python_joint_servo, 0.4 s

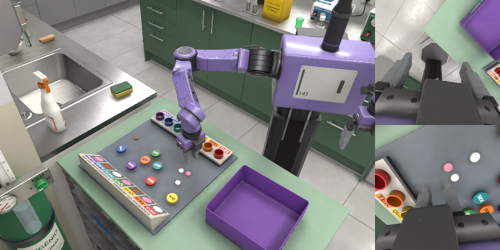R joints 130 96 47 113 -59 -109 7, 400 -457 960, -2 0 -100, 73 -68 -1, 27. L joints 155 2 37 82 12 -95 65, 487 44 1206, 0 0 -100, 0 -100 0, 94. Torso joints 781. Base. Camera 1192 -340 1845, -73 -12 -67, -17 98 1
right.servo_j([2.268, 1.672, 0.829, 1.975, -1.031, -1.909, 0.119])
right.gripper.move(0.027)
left.servo_j([2.706, 0.031, 0.641, 1.429, 0.211, -1.649, 1.138])
left.gripper.move(0.094)
torso.move(0.781)
base.move(0.000, 0.000, 0.000)

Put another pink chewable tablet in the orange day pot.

right.servo_j([2.237, 1.517, 0.760, 1.849, -1.055, -1.717, -0.002])
left.servo_j([2.707, 0.032, 0.642, 1.429, 0.212, -1.650, 1.138])
